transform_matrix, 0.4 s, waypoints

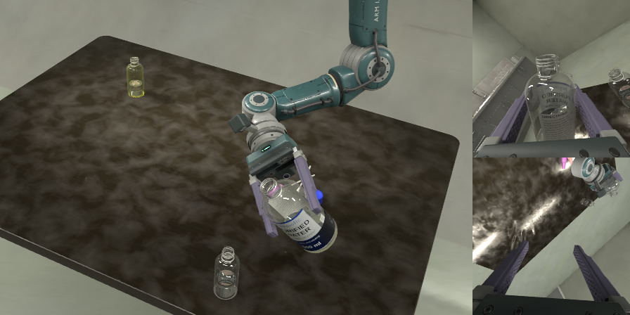R 383 106 388, 15 42 -90, -3 91 42, 80. L 247 507 151, 13 98 -18, 74 -21 -64, 67. Camera 570 1047 749, -30 -73 -62, -94 34 6
right matrix: -0.988 -0.033 0.151 0.383 0.034 0.908 0.417 0.106 -0.151 0.417 -0.896 0.388; gripper: 0.080
left matrix: 0.658 0.742 0.128 0.247 0.052 -0.214 0.976 0.507 0.751 -0.636 -0.179 0.151; gripper: 0.067

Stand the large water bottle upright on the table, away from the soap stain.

right matrix: -0.988 -0.033 0.152 0.383 0.034 0.908 0.417 0.106 -0.152 0.417 -0.896 0.388
left matrix: 0.213 0.942 0.258 0.222 0.089 -0.282 0.955 0.474 0.973 -0.181 -0.144 0.157; gripper: 0.064
